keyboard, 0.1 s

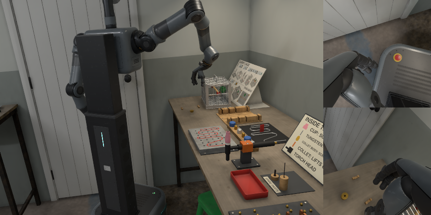R 212 421 1667, 0 100 0, -59 0 81, 48, tips 17 14 124, 26 79 125, 6 79 124, -13 41 66. L -461 900 1652, 42 65 -63, 23 -75 -62, 96, tips 17 13 122, 29 -106 123, 6 -107 125, -18 -107 121. Base. Camera 1440, -2 32 95, 100 7 0

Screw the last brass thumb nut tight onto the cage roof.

R> a12 f15 w1 x1
